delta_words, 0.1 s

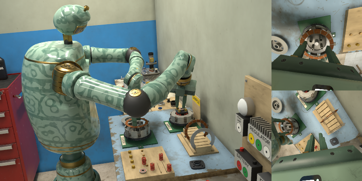R 156 457 1172, -4 95 31, 96 13 -27, 16. L -39 579 1307, 0 100 0, -24 0 -97, 64. Base. Camera 1519, -2 31 95, 100 7 0

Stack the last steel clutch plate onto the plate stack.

R right 33 down 14 near 8 tipnear 8 cw 24 tipleft 5 L right 1 tipaway 0 open 3 B500500500
